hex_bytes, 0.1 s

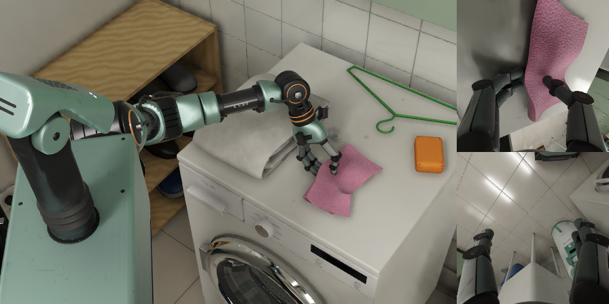R 263 1165 315, 0 100 0, -11 0 99, 126, tips 0 -75 146, 12 74 147, -12 74 147. L 155 1194 1028, 33 91 -26, 73 -42 -54, 31, tips 0 24 145, 12 -23 146, -12 -23 147. Camera 1219, -5 74 68, 100 7 0

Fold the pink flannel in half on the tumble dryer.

80080080080080080000080080080080080080080080080080183079E862805801BE7800800800800800800800800800
